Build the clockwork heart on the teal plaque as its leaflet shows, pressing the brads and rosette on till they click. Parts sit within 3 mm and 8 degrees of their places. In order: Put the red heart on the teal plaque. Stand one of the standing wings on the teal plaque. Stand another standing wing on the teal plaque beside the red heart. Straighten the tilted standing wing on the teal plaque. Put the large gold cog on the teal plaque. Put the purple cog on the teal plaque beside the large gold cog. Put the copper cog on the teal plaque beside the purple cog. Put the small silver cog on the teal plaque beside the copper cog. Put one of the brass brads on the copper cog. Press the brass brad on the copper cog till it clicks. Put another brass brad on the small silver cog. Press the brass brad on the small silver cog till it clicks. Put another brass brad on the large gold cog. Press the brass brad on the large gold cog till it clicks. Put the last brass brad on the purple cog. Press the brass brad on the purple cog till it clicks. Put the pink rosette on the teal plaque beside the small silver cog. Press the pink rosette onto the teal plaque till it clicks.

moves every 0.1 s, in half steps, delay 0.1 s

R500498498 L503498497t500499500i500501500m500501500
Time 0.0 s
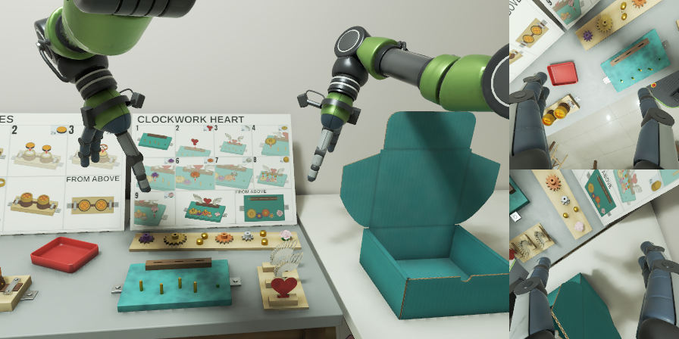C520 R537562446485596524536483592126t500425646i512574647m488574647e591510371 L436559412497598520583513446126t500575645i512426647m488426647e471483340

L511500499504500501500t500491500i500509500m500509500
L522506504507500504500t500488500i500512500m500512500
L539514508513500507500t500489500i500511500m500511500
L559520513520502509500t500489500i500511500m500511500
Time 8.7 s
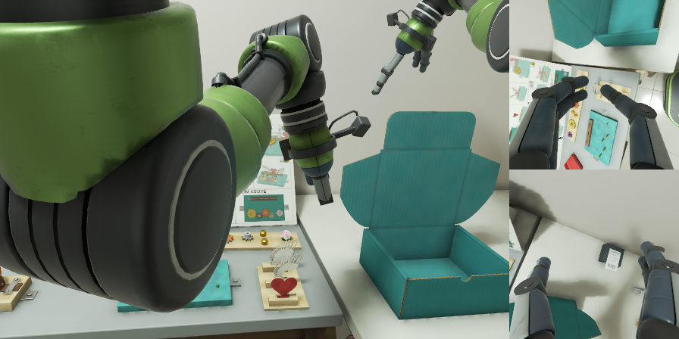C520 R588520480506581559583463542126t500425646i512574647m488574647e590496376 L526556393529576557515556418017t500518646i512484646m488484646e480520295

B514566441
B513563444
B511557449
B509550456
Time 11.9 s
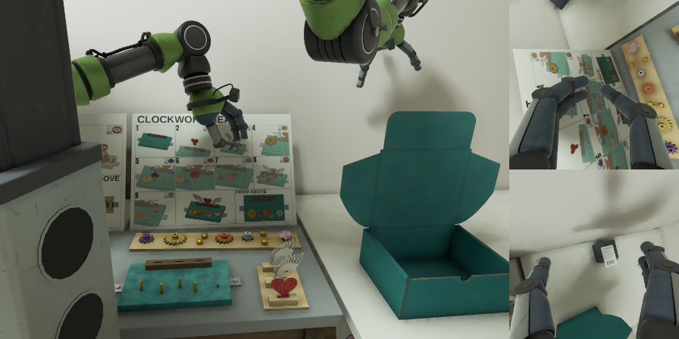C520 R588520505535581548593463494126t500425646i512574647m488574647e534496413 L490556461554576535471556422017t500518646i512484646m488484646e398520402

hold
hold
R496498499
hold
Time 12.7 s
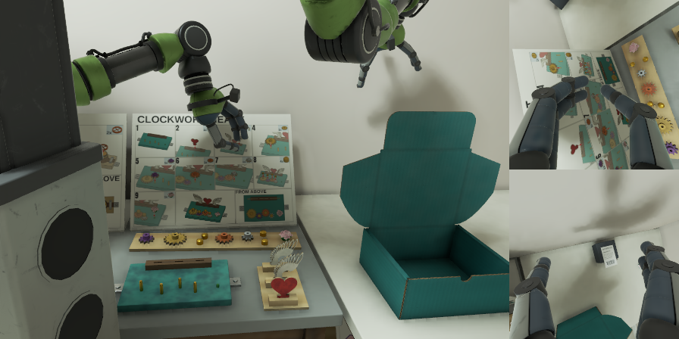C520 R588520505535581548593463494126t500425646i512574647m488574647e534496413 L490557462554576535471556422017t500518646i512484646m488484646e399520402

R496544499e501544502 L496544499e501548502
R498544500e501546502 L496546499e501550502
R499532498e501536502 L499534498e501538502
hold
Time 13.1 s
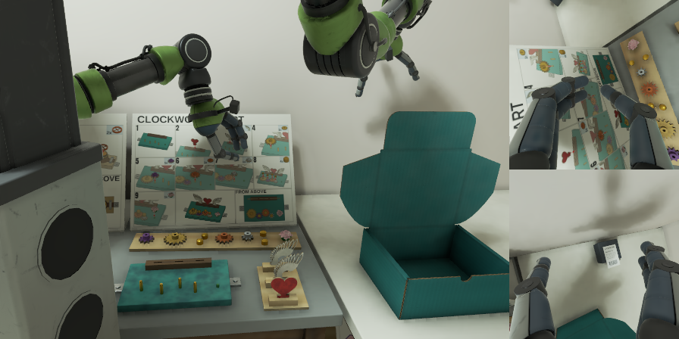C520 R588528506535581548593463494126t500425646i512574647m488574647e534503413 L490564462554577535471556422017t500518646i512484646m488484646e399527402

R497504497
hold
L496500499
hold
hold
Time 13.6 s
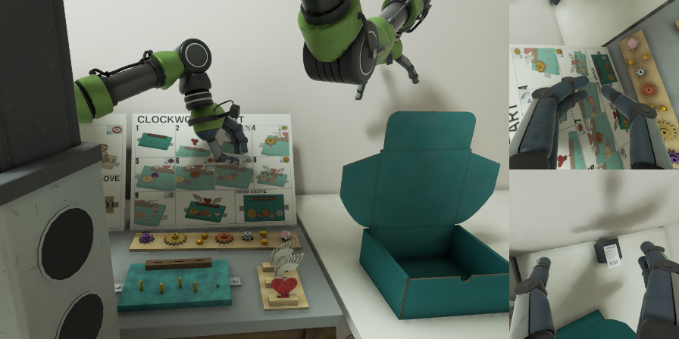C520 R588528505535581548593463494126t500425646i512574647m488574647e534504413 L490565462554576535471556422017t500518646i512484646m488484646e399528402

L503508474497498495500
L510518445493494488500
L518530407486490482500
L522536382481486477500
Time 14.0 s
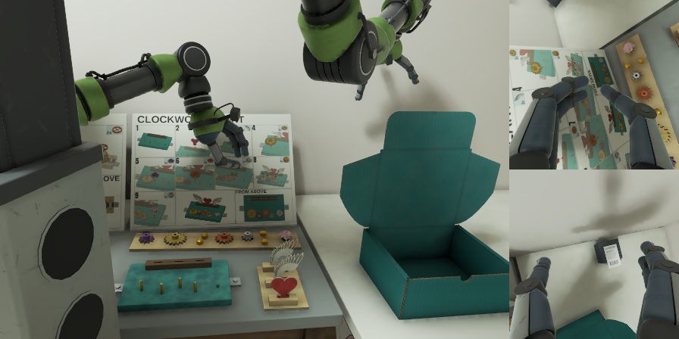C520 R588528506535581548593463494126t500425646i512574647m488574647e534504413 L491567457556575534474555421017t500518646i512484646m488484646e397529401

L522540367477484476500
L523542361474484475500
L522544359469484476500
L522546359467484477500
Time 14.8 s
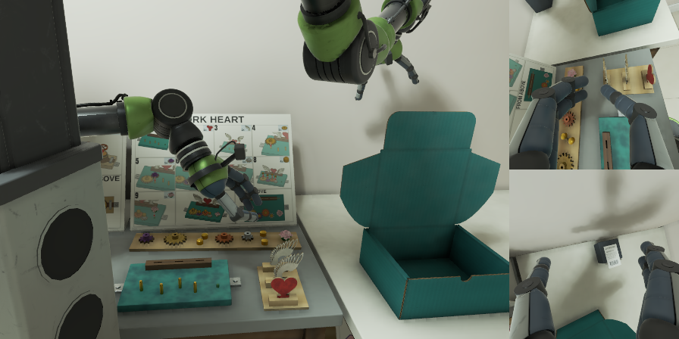C520 R588528506535581548593463494126t500425646i512574647m488574647e534504414 L499580414568570523502530405017t500518646i512484646m488484646e380529391

L524550368461484490500
L524562382465486493500
L526570416474490495500
L524568448484494498500
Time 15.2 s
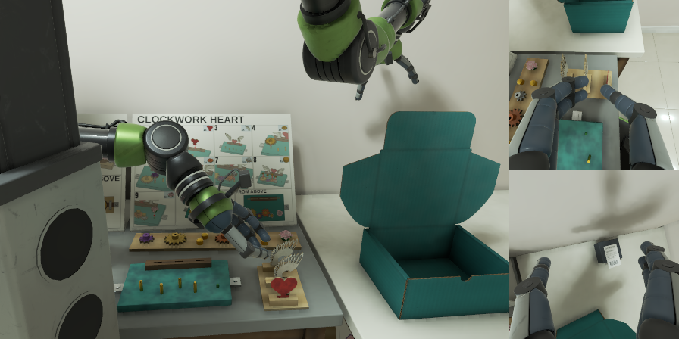C520 R588528505535581548593463494126t500425646i512574647m488574647e534504414 L503588394569570516512511401017t500518646i512484646m488484646e378529393

L519548476
hold
hold
hold
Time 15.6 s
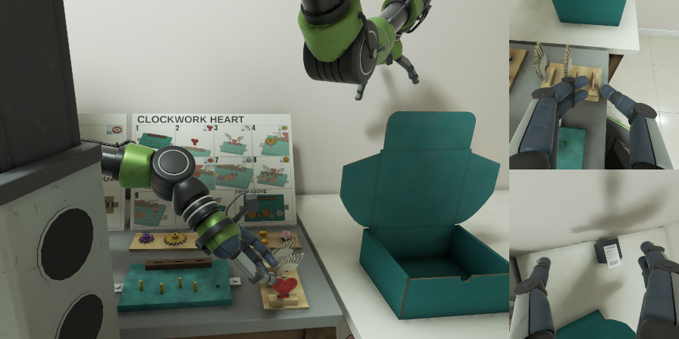C520 R588528506535581548593463494126t500425646i512574647m488574647e534504414 L507596390570571514514506401017t500518646i512484646m488484646e383529394

L496500499
hold
hold
L512514503
L526528505
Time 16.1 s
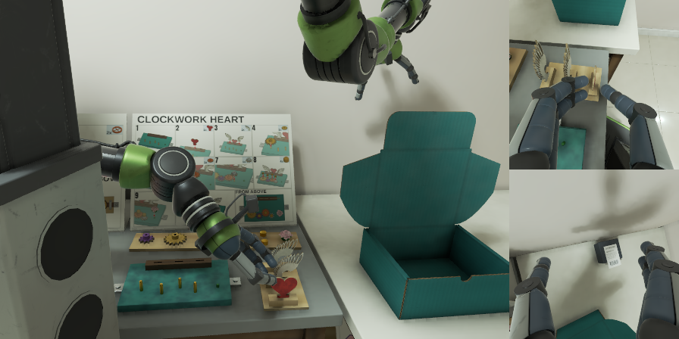C520 R588528505535581548593463494126t500425646i512574647m488574647e534504414 L506596390570571514514506401017t500518646i512484646m488484646e383529394

L535536507
L535536507
L526526505
hold
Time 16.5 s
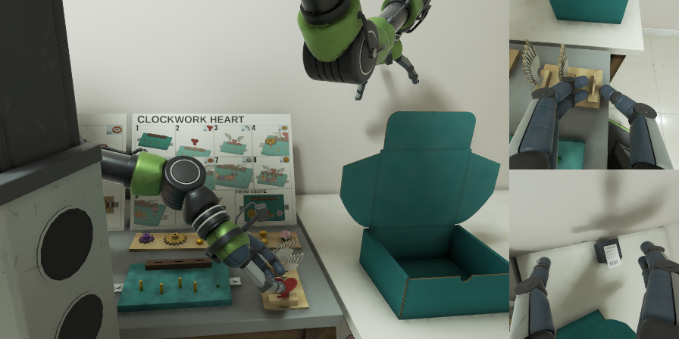C520 R588528505535581548593463494126t500425646i512574647m488574647e534504414 L511601391570571514514506401017t500518646i512484646m488484646e390529394

hold
Lt500496500i500504500m500504500
Lt500495500i500505500m500505500
Lt500495500
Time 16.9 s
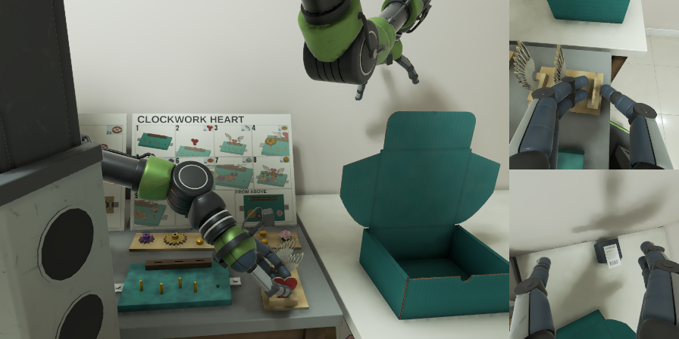C520 R588528505535581548593463494126t500425646i512574647m488574647e534504414 L513603391570570514514506401017t500518646i512484646m488484646e392529395

Lt500495500i500505500m500505500
Lt500495500i500505500m500505500
Lt500495500i500505500m500505500
Lt500495500i500505500m500505500
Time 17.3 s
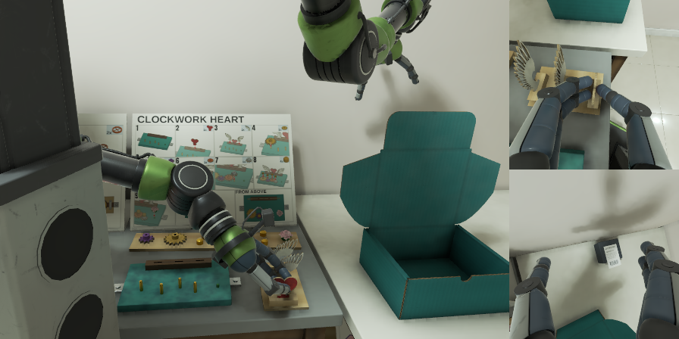C520 R588528505535581548593463494126t500425646i512574647m488574647e534504414 L513603391570571514514506401005t500511646i512490647m488490647e392529395

Lt500499500i500501500m500501500
Lt500493496i500505497m500505497
Lt500486492i500510494m500510494
Lt500481489i500514493m500514493
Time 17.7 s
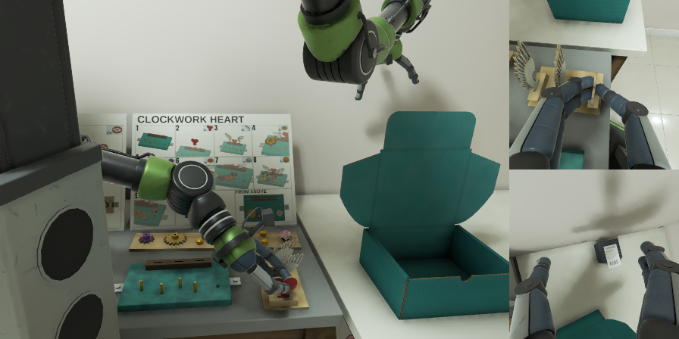C520 R588528505535581548593463494126t500425646i512574647m488574647e534504414 L513603391570571514514506401000t500509646i512492647m488492647e392529395

Lt500483491
hold
hold
L498478500
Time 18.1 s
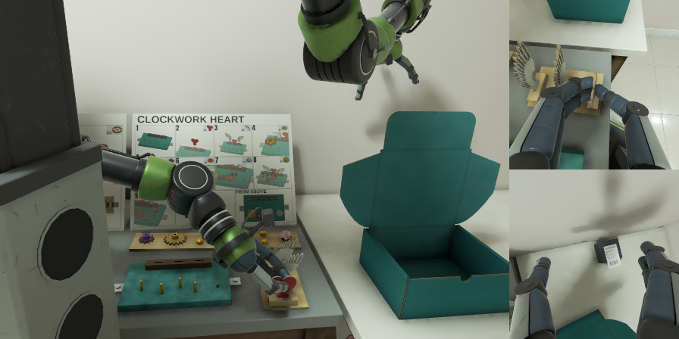C520 R588528505535581548593463494126t500425646i512574647m488574647e534504414 L513603391570571514514506401000t500507644i512493646m488493646e392529395

L494456500500502500500
L474432504500504500500
L450424510500506498500
L420434523502508499500
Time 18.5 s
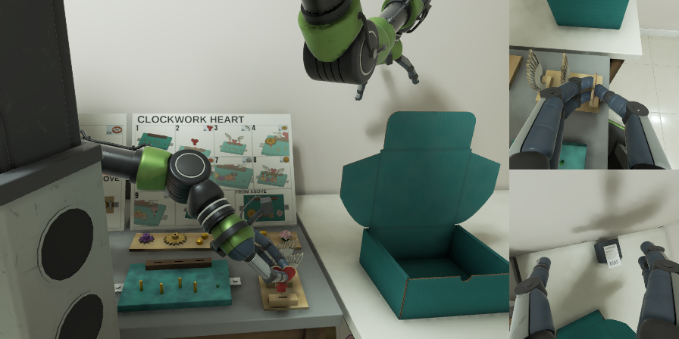C520 R588528505535581548593463494126t500425646i512574647m488574647e534504414 L511596391570571513512505401000t500507644i512493646m488493646e390529394

L398450536502510499500
L385468547
L382476556502506500500
L382484558502502500500
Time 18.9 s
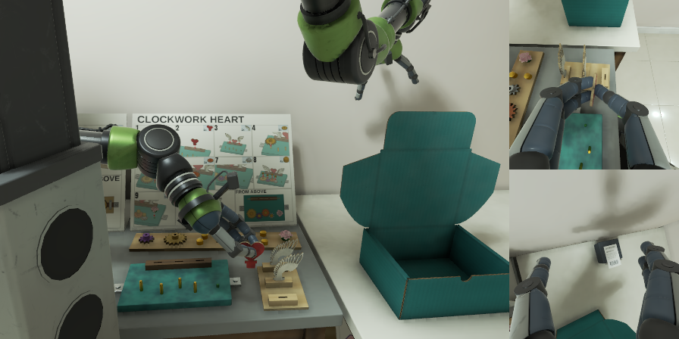C520 R588528506535581548593463494126t500425646i512574647m488574647e534504414 L496588397571570510508506400000t500507644i512493646m488493646e375528392

L381488560502498500500
L379494560502494500500
L382500558500488500500
L390518552498486500500
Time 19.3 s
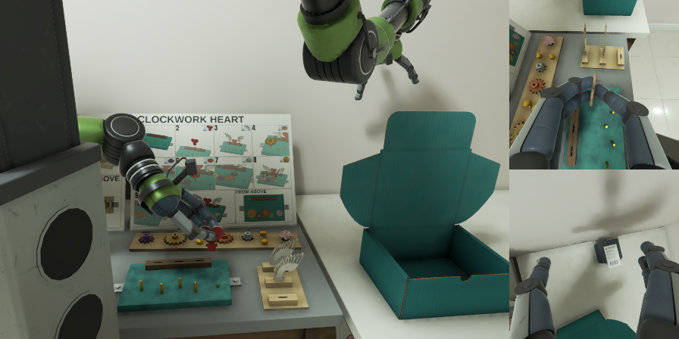C520 R588528506535581548593463494126t500425646i512574647m488574647e534504414 L477587407570570511508507401000t500507644i512493646m488493646e363525382

L404538545498484500500
L432552532498488500500
L460556519
L480544505500496500500
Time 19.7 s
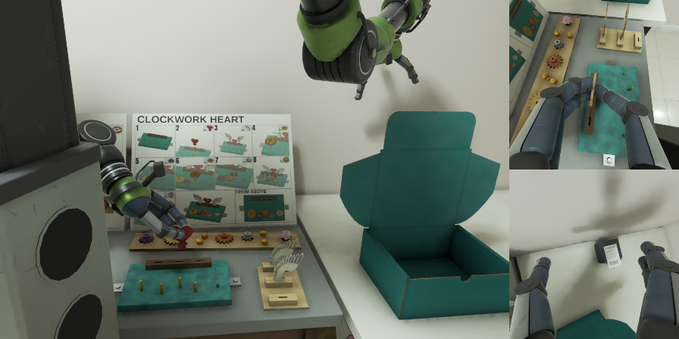C520 R588528505535581548593463494126t500425646i512574647m488574647e534504414 L463593415570570515516505401000t500507644i512493646m488493646e362522370

hold
L496510499
hold
hold
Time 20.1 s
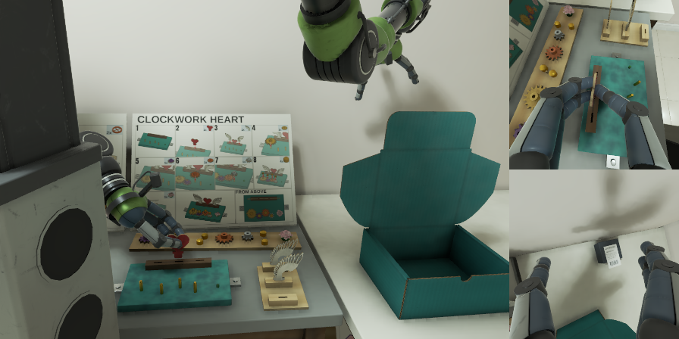C520 R588528506535581548593463494126t500425646i512574647m488574647e534504414 L462597415570570515516505401000t500507644i512493646m488493646e362522369

hold
L500502498502496500500
L501504496506492501500
L501508494506492501500
L499510496
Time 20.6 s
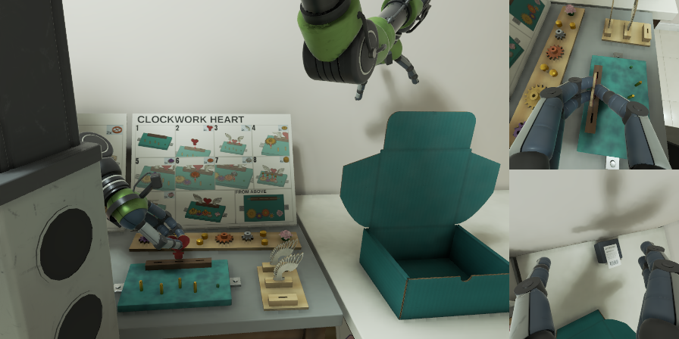C520 R588528506535581548593463494126t500425646i512574647m488574647e534504414 L462597415569570518519507402000t500507644i512493646m488493646e361522370

L499512498
L499514498
L499514498t500485493i500514494
L499514498
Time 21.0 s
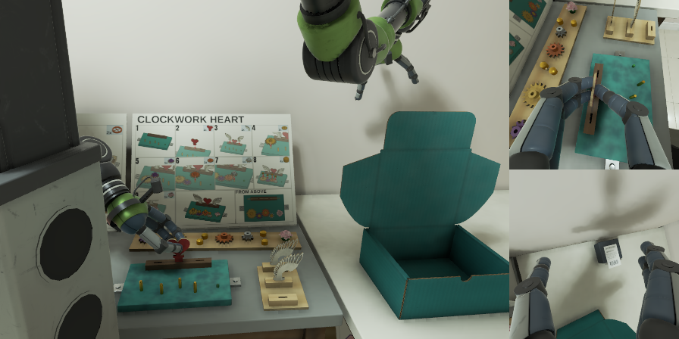C520 R588528505535581548593463494126t500425646i512574647m488574647e534504414 L462599415568570520520508402000t500507644i512493646m488493646e360522371

L499512498
hold
hold
hold
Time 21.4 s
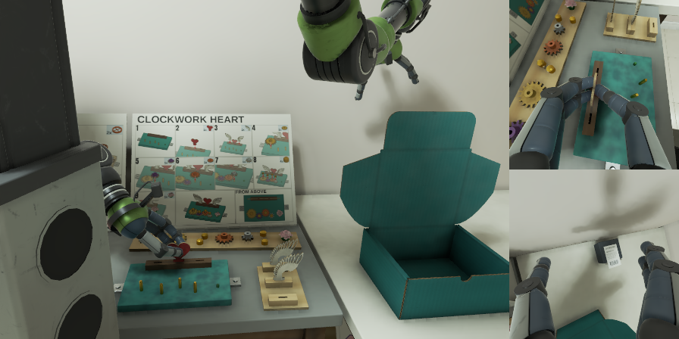C520 R588528506535581548593463494126t500425646i512574647m488574647e534504414 L462601415568570520520508402000t500507645i512493646m488493646e361522371

hold
Lt500492496i500507497m500507497
Lt500501500i500501500m500501500
Lt500502500i500499500m500498500
Lt500502500i500497500m500497500
Lt500503500i500496500m500496500
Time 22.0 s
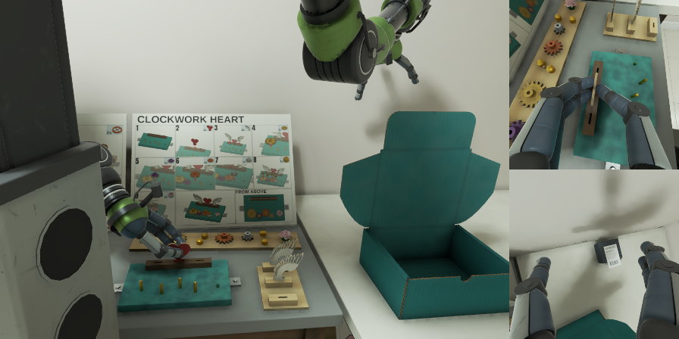C520 R588528506535581548593463494126t500425646i512574647m488574647e534504414 L462601415568570520520508402001t500510645i512492646m488491646e361522371

Lt500505500i500494500m500494500
Lt500506500
Li500496500
hold
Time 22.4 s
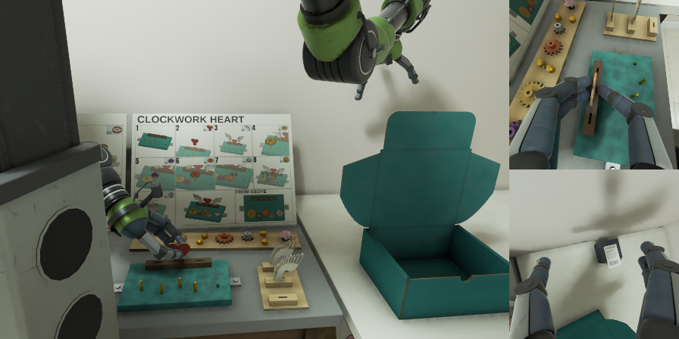C520 R588528506535581548593463494126t500425646i512574647m488574647e534504414 L462601414568570520520508402012t500515645i512487646m488486646e361522371

Lt500501501
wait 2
L486482497
L475462494
L466436495502498499500
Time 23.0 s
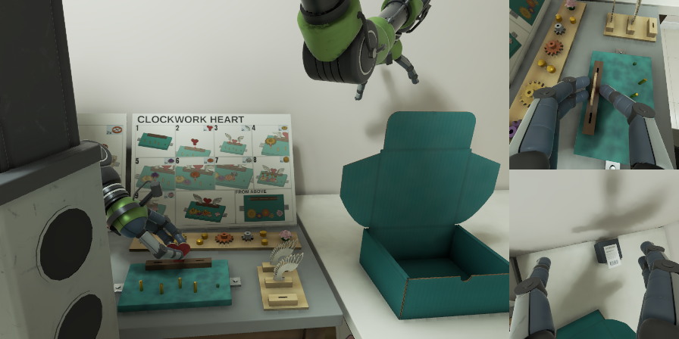C520 R588528506535581548593463494126t500425646i512574647m488574647e534504414 L461600415568570520520508402015t500517646i512485646m488485646e360522371

L473420499504496499500
L511418507506496500500
L555428510508500500500
L594452495506508501500
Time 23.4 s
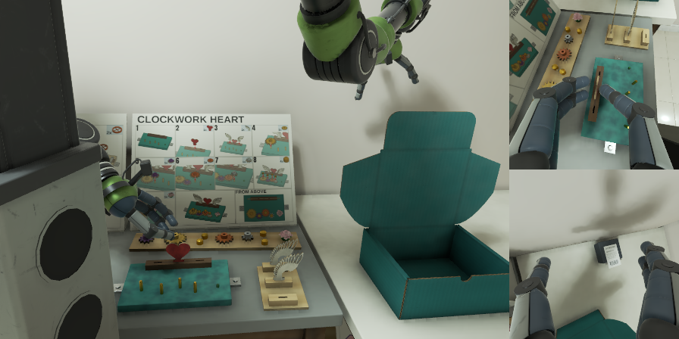C520 R588528505535581548593463494126t500425646i512574647m488574647e534504414 L459588415568570522522510403015t500517646i512485646m488485646e356519365

L616474474501516504500
L624492458497516505500
L628500450495514505500
L631504449493508504500
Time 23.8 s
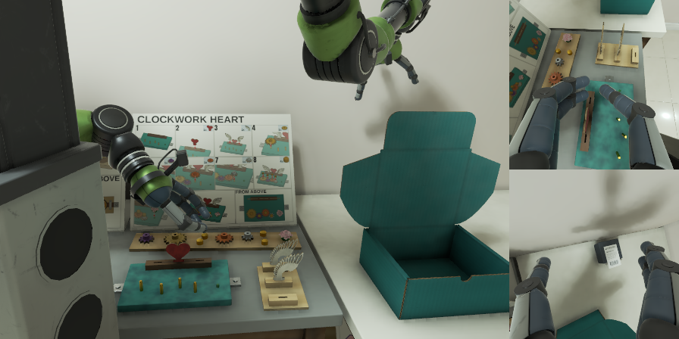C520 R588528506535581548593463494126t500425646i512574647m488574647e534504414 L477584412568571519515511402015t500517646i512485646m488485646e360523379

L632508453493504502500
L625524462493500504500
L613542471
L585554483495498503500
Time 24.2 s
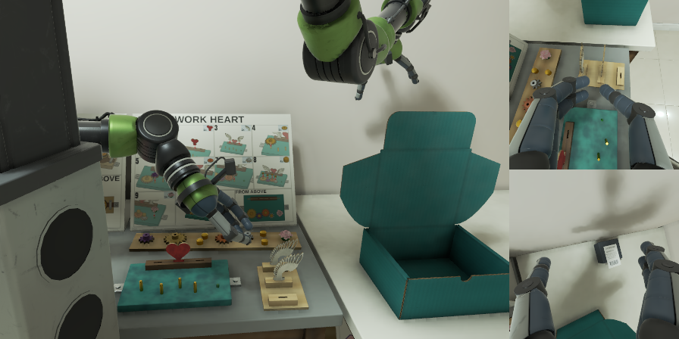C520 R588528505535581548593463494126t500425646i512574647m488574647e534504414 L498587405566573515513508401015t500517646i512485646m488485646e374528390

L558556492
L530542497
L511524499500500500500
L500508498
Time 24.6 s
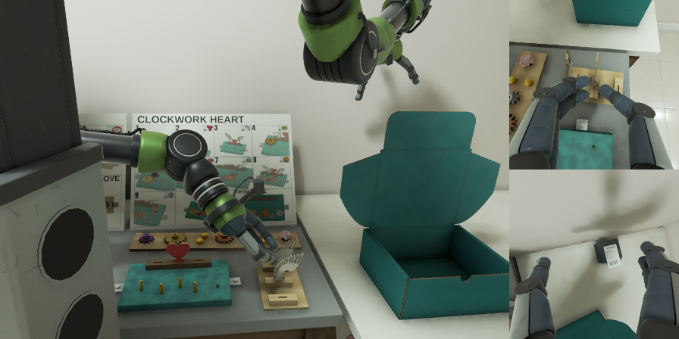C520 R588528506535581548593463494126t500425646i512574647m488574647e534504414 L508595403566574514514507401015t500517646i512485646m488485646e387529394

hold
hold
hold
L510514501
L522528504
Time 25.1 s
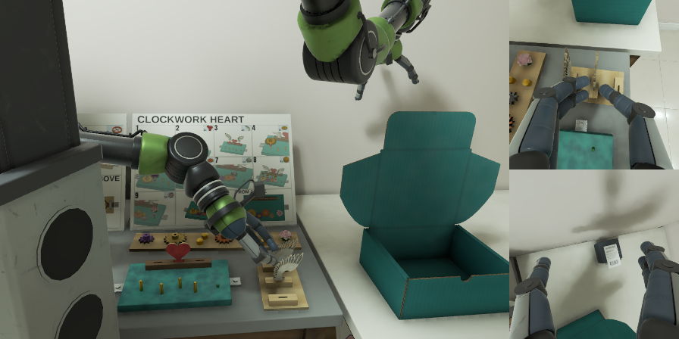C520 R588528505535581548593463494126t500425646i512574647m488574647e534504414 L508595403565574514513507401015t500517646i512485646m488485646e387529394

L531540506
L533540507
L524528504
hold
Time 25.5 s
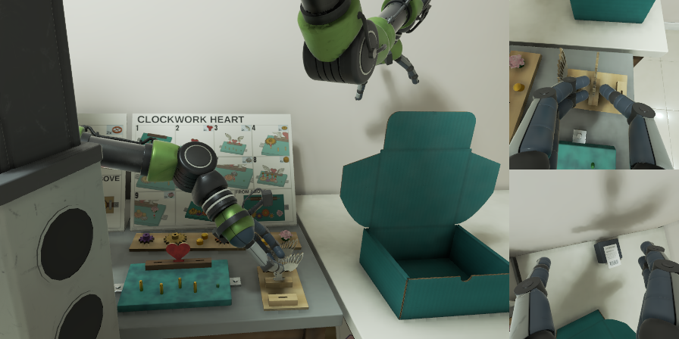C520 R588528505535581548593463494126t500425646i512574647m488574647e534504414 L512601404565574514513507401015t500517646i512485646m488485646e393529395

hold
Lt500495500i500503501m500503501
Lt500494500i500504501m500504501
Li500504500
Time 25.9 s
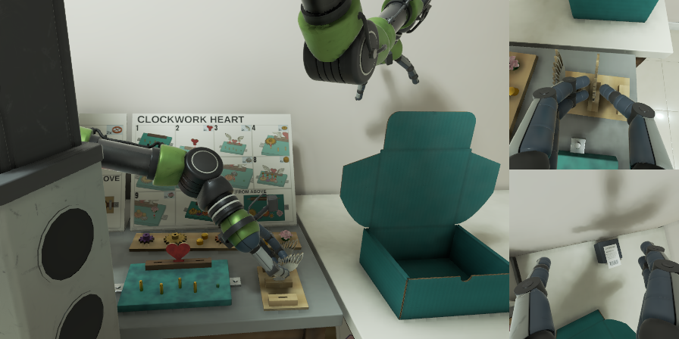C520 R588528505535581548593463494126t500425646i512574647m488574647e534504413 L514603404565574514513507401014t500516646i512485646m488485646e396529396

Lt500494500i500506500m500506500
Lt500494500i500506500m500506500
Lm500506500
Lt500498499i500502499m500502499
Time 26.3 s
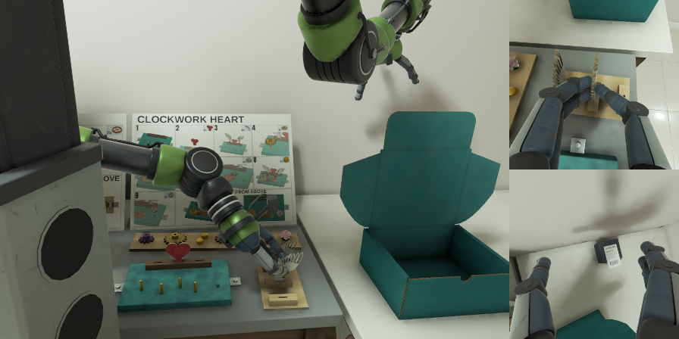C520 R588528505535581548593463494126t500425646i512574647m488574647e534504414 L514603404565574514513507401001t500509646i512491647m488491647e396529396

Lt500492495i500507496m500506496
Lt500485491i500512494m500511494
Lt500480489i500515493m500515493
Lt500482490
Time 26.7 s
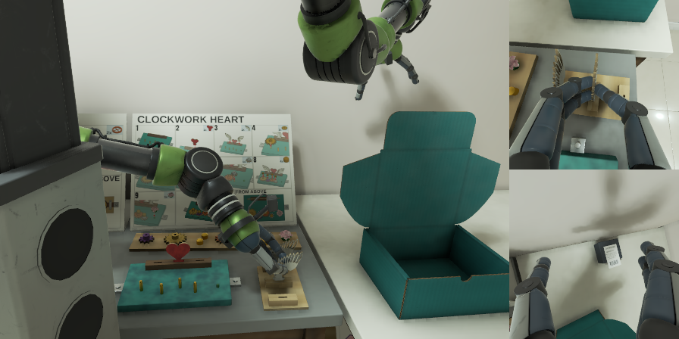C520 R588528505535581548593463494126t500425646i512574647m488574647e534504414 L514603404565574514513507401000t500508645i512492646m488492646e396529396

hold
Lt500483491
L498486500
L498462500
L482436499498502500500
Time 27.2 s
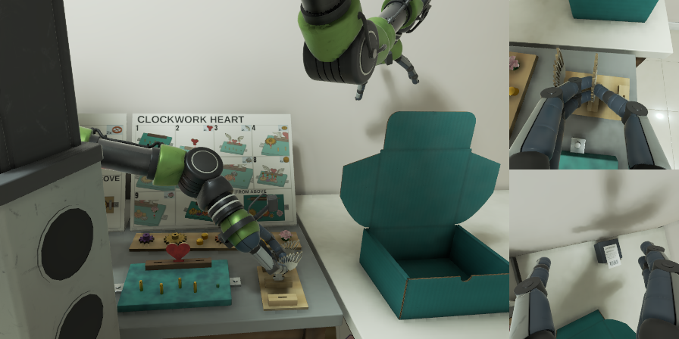C520 R588528505535581548593463494126t500425646i512574647m488574647e534504414 L514602404565574514513507401000t500507645i512492646m488493646e396529396

L453418498499504498500
L417422510499506496500
L388438525501504494500
L371458543502502492500
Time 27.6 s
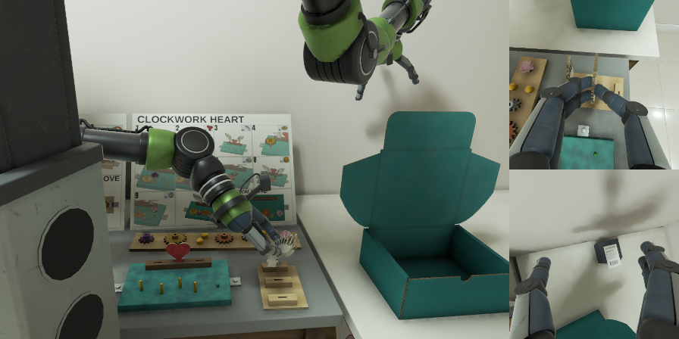C520 R588528506535581548593464494126t500425646i512574647m488574647e534504414 L508592405566574513512506401000t500507645i512492646m488493646e388529394

L362474553502498492500
L363494551500494494500
L369520543499490496500
L392542528499490498500
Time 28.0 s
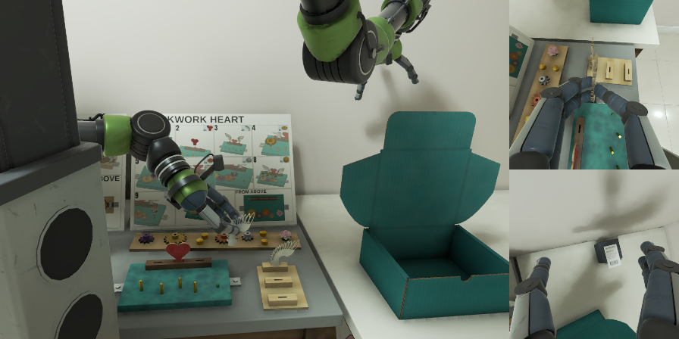C520 R588528506535581548593463494126t500425646i512574647m488574647e534504414 L485586413569571513513506401000t500507645i512492646m488493646e368526383

L426560516
L459558506
hold
L492520500500498500500
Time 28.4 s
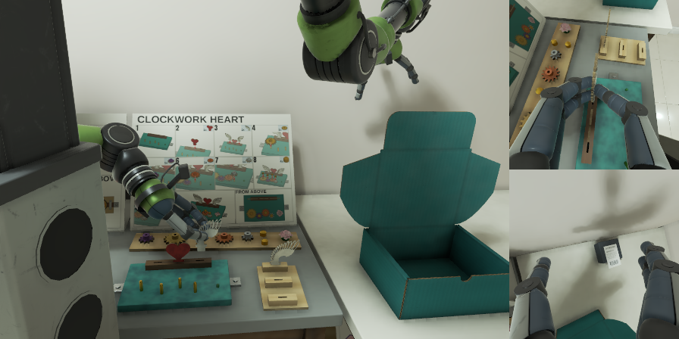C520 R588528505535581548593463494126t500425646i512574647m488574647e534504414 L474594416569571515516505401000t500507645i512492646m488493646e366525378

hold
hold
hold
hold
